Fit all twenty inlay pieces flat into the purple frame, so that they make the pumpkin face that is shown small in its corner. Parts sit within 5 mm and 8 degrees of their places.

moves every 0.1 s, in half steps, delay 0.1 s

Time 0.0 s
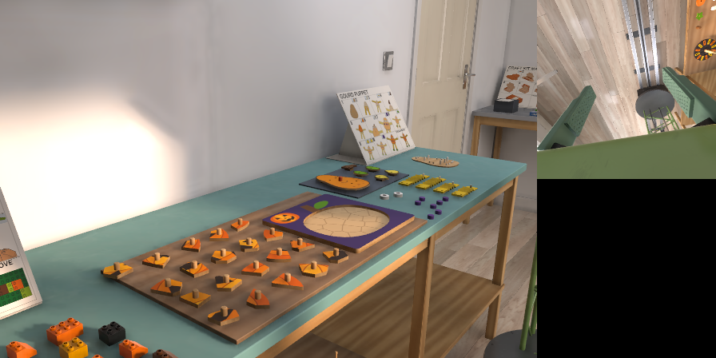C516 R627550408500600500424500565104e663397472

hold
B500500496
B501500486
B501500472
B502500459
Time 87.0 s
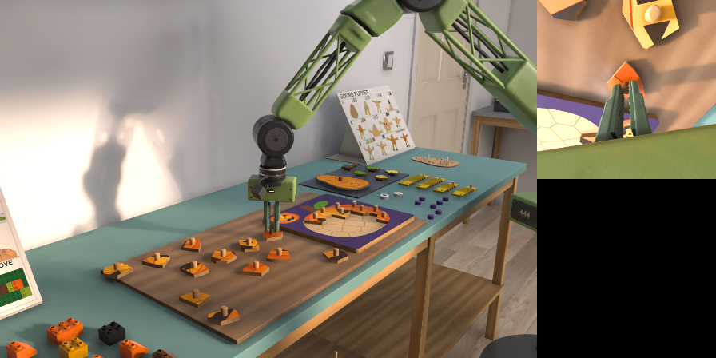C516 R501621546500600500401500517010e580474559

R500472502
R507458505
R519458510500498500500
R544468521500496500500
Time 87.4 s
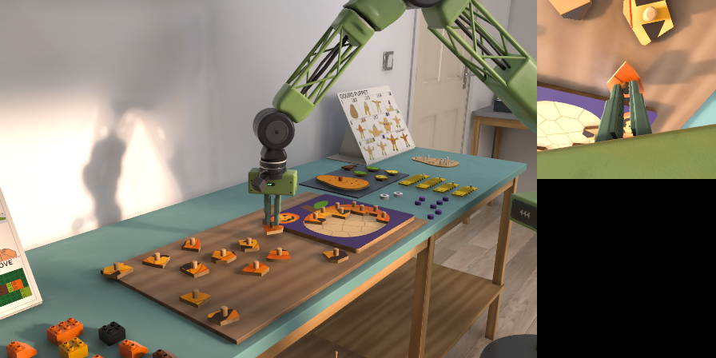C516 R502616547500600500401500517010e583470560

R569482533500494500500
R586494542500492500500
R590498545500490498500
R574502536500492498500
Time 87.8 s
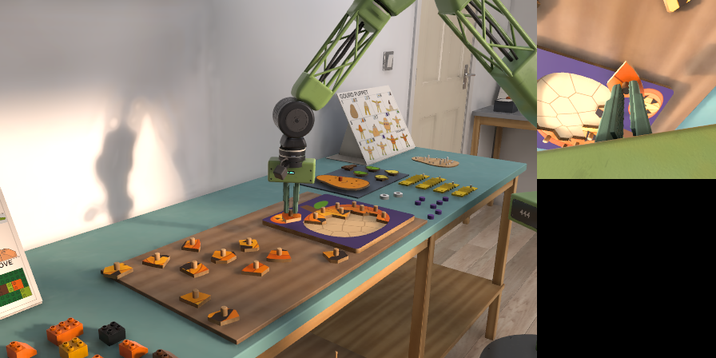C516 R518611555499600500401499511010e594458565

R553506525
R530518514502498500500
R510526506
R500526502
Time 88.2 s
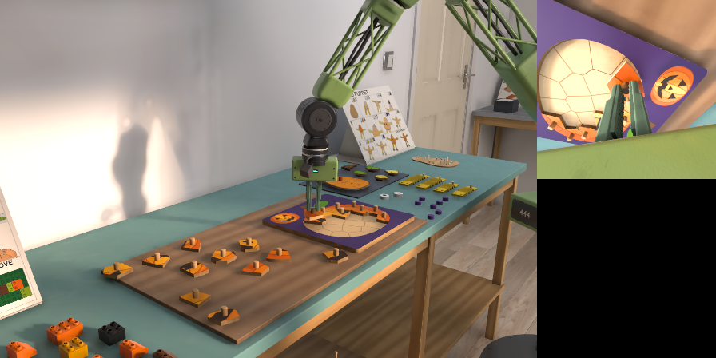C516 R528613559499600500400499508010e595457567

R500518500500500498500
R500508500
hold
hold
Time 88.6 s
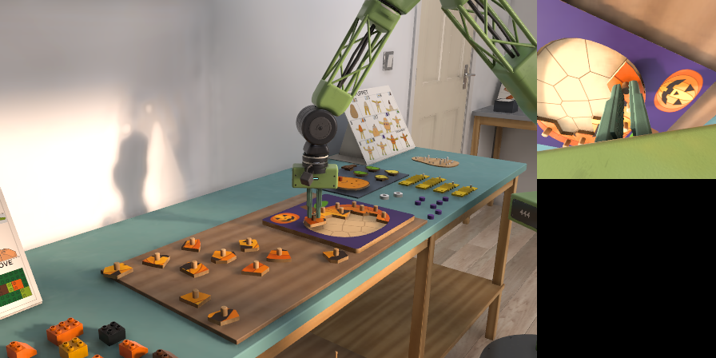C516 R528617560500600500400500508010e593458567

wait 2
R500502500
R500506500
R500510500
R500510500
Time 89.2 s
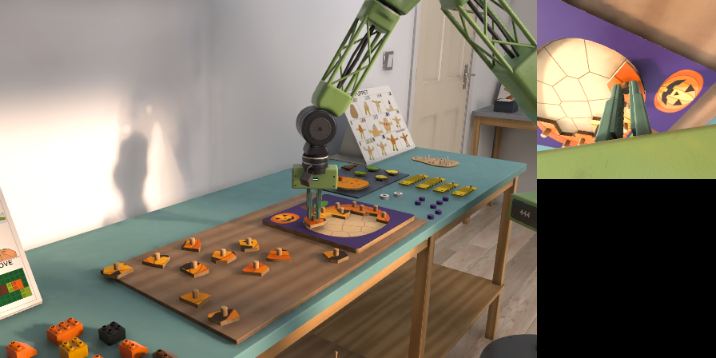C516 R528617560500600500400500508010e593459567

R498508500
R498508500
R498506500
hold
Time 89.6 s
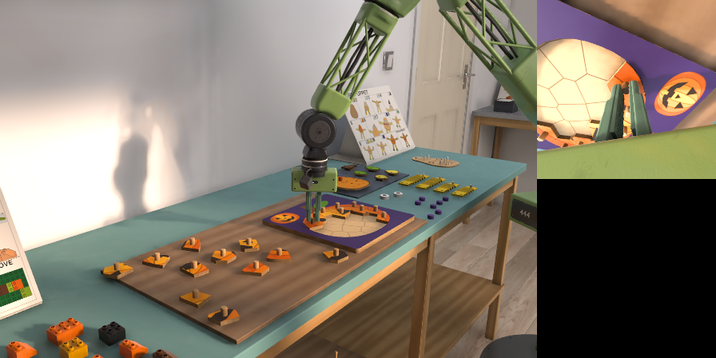C516 R528620560500600500400500508010e591460567

hold
R498500500500498502515
hold
R500500500500500500500
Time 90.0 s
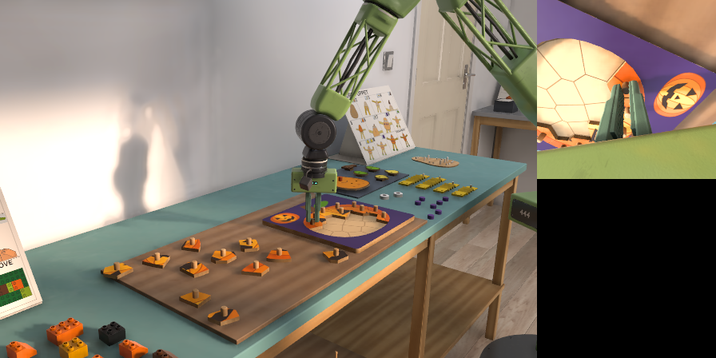C516 R527620560499600500400499507014e592460567

hold
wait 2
R500494500
R500484500
R497476495
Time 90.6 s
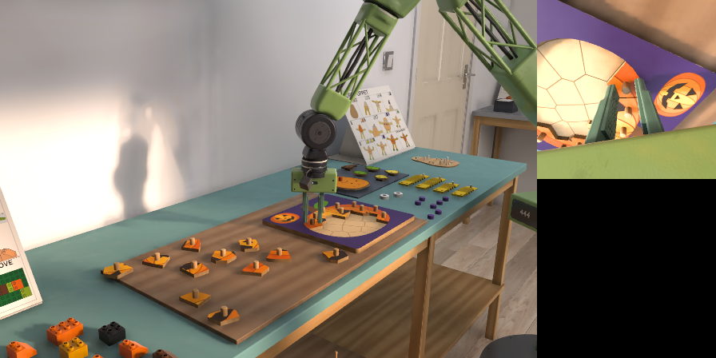C516 R527619560500600500400500507026e592459567

R490472484
R475476465500498500500
R459488440500494500500
R447500420500492498500
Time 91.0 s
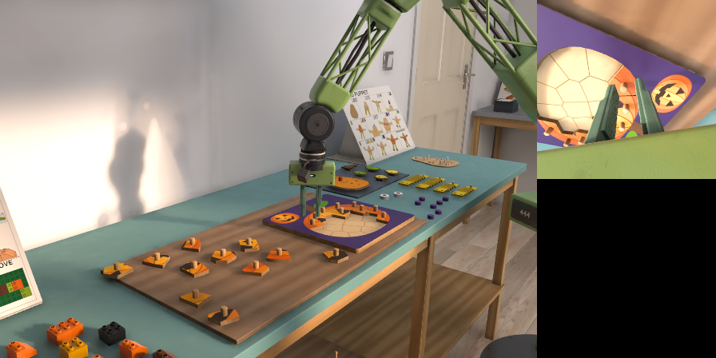C516 R525614556500600500400500507026e594458565

R441502411500492500500
R438500409498490500500
R438500408498490500500
R436502408500492500500
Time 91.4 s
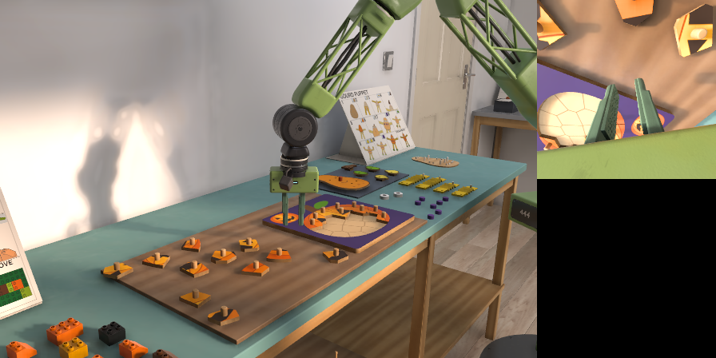C516 R510613535500600500400500499026e587467551

R437500406500492502500
R438500408498490502500
R438500408498490500500
R436500408500490500500
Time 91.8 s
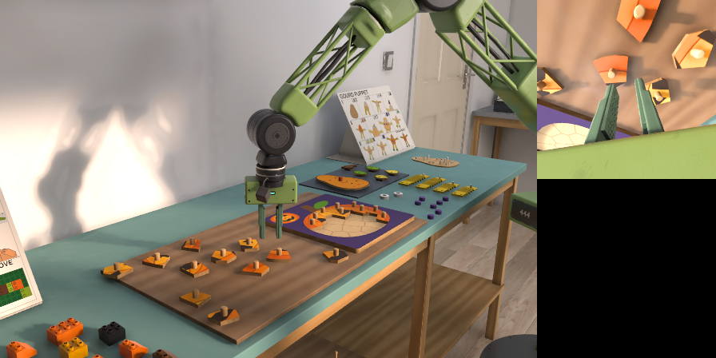C516 R498613517500600500400500493026e583475542

R436500408500490502500
R438502408498492502500
R438502408498492500500
R436502408498490500500
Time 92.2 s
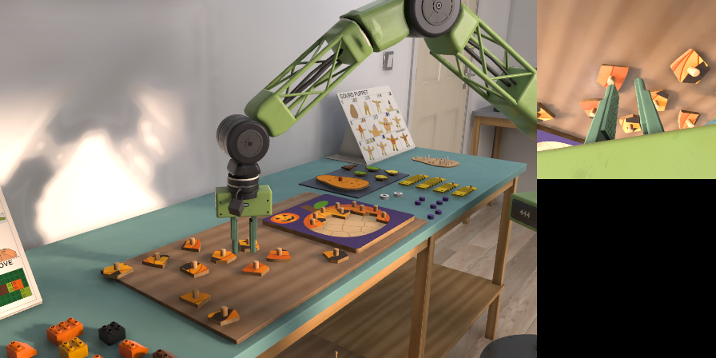C516 R484613496500600500401500486026e576489530

R436500408498490502500
R441502413500492502500
R447504422500494502500
R460506443498494500500
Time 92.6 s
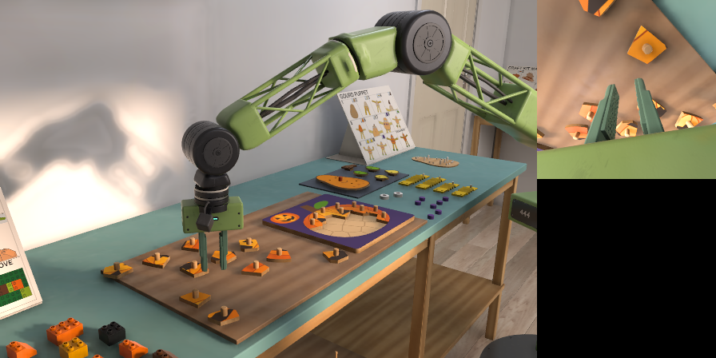C516 R470613474500600500402500479026e568512516

R476504467498496500500
R489504486
hold
hold
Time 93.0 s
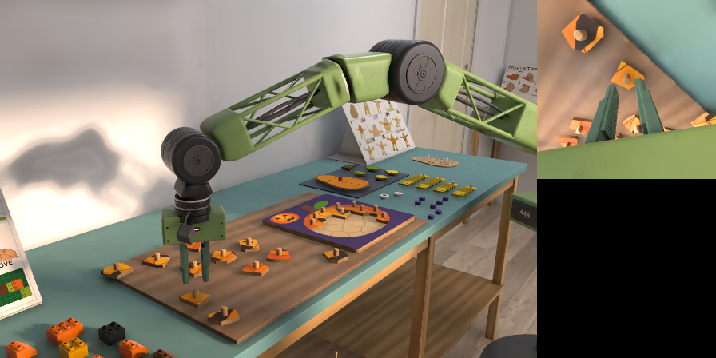C516 R465614468500600500403500476026e566519514

R500500500
hold
R500506500
R498516500
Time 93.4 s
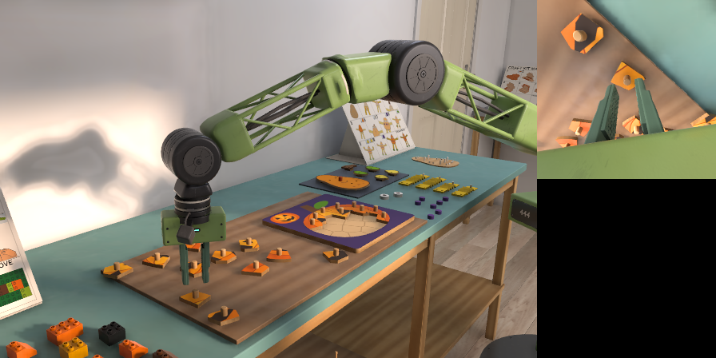C516 R465614468500600500403500476026e566518514

R498524500
R498528500
R500520500
R500514500
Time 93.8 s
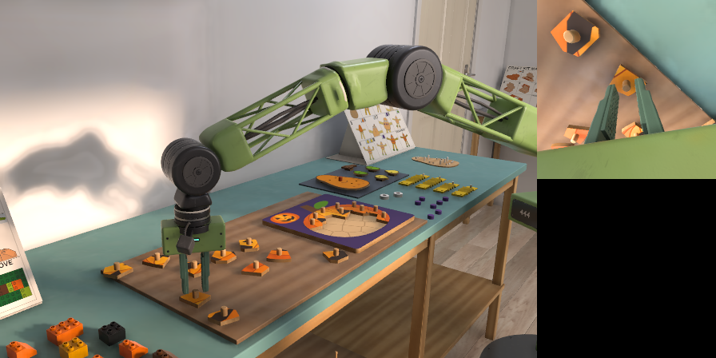C516 R465620468500600500403500477026e565521514

R500506500
hold
R500500500500500500483
hold
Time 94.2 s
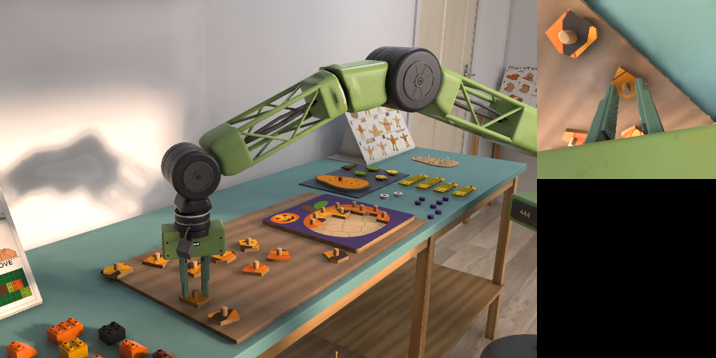C516 R465621468500600500403500477026e565522514

hold
hold
hold
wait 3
R500488500
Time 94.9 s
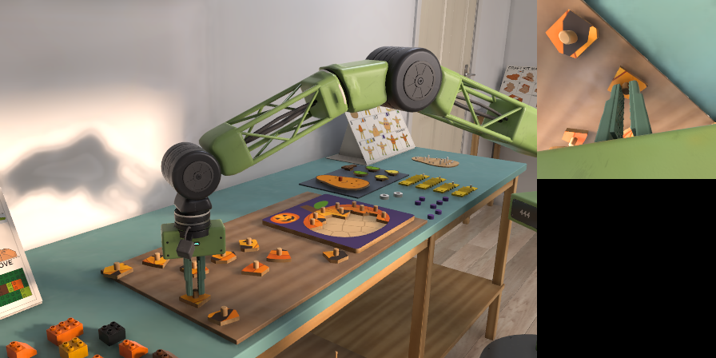C516 R465621468500600500403500477011e565522514

R500474500
R505458505
R511456512500504500500
R525466529500510500500
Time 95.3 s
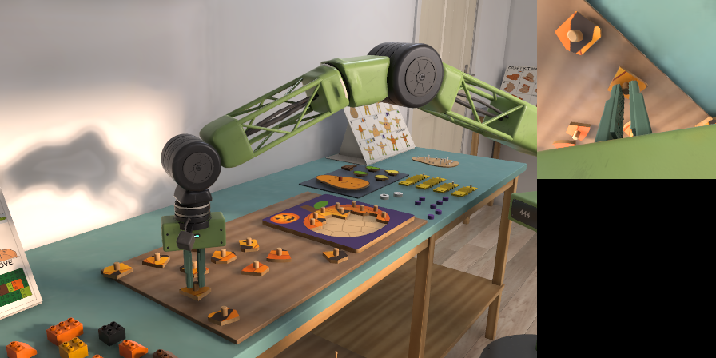C516 R465614468500600500403500477011e567516515

R539484546500516500500
R554492564500522500500
R564498576500526500500
R570500582500528500500
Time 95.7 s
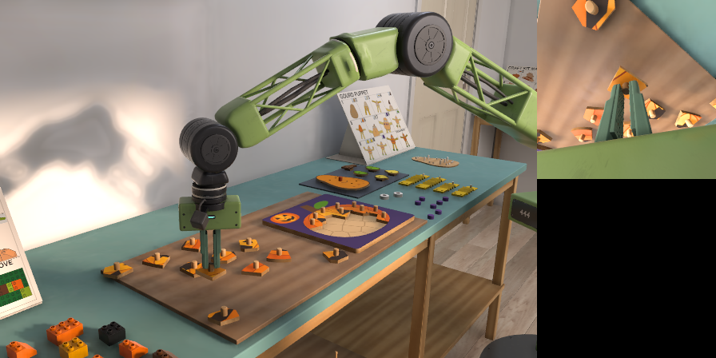C516 R475611480499600499400499491011e573497523

R571498584500528500500
R570498582502528498500
R570498582502528498500
R570498582500528498500
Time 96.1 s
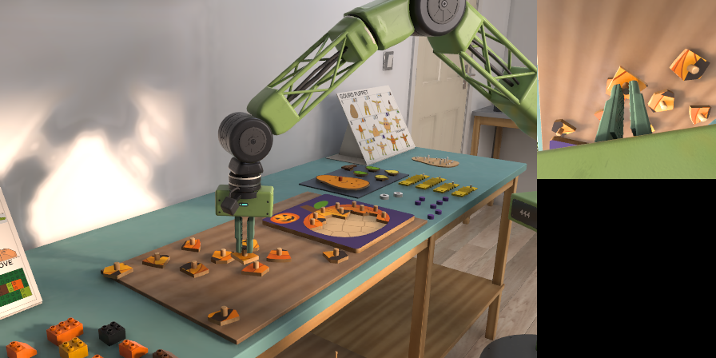C516 R489611496499600499400499509011e579484530

R570498582500528500500
R569500585502528500500
R570500582502528498500
R570500582500528498500
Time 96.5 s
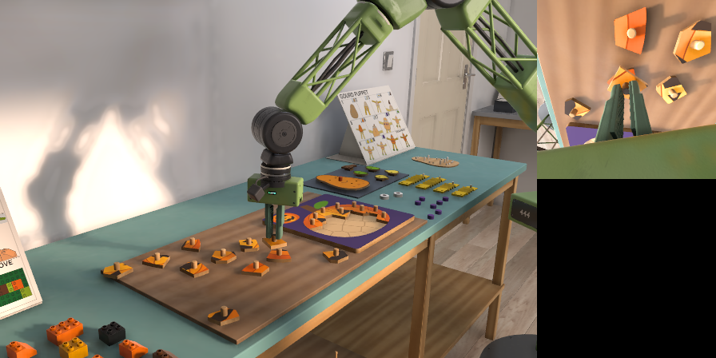C516 R504611514499600500405499530011e587471541

R570498582500528498500
R571498584502528500500
R571500584502528500500
R570500582500528498500
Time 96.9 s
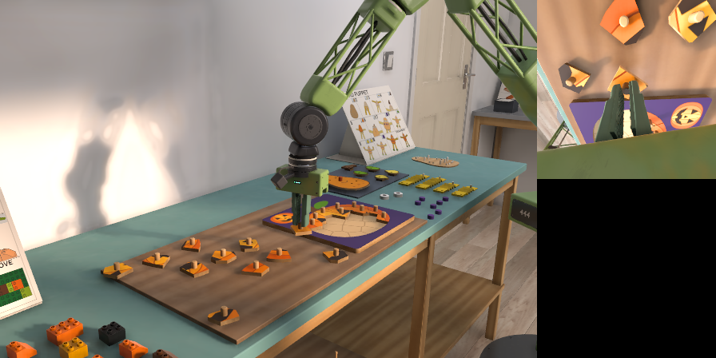C516 R520611533499600500414499550011e594460551

R568500583500528498500
R570500582502528500500
R570498582502528500500
R570500582500528498500
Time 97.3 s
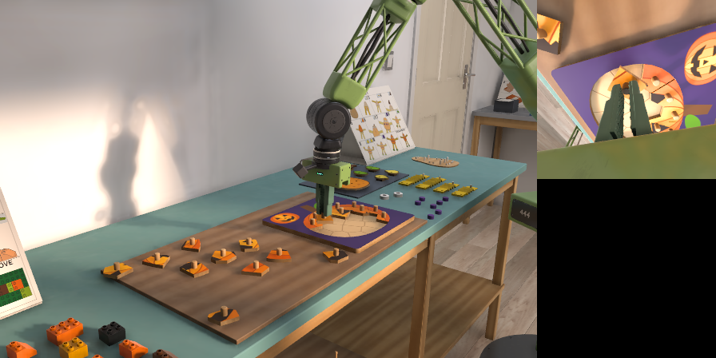C516 R535611551499600500426499568011e601453562

R570500582500528498500
R567500579500526500500
R559500571502524500500
R545502553502518498500
